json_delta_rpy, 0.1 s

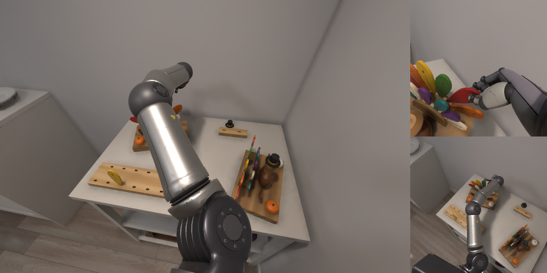R 376 -706 1046, 34 11 -93, 35 -94 2, 1, tips 14 31 104, 20 44 106, 6 44 105, -8 36 47. Base. Head -78 45. Camera 68 -83 1455, 15 -69 -71, -98 -21 0

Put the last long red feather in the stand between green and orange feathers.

{"arm": {"position": {"x": 1.4, "y": 1.0, "z": -2.0}, "grip": 0.00}}
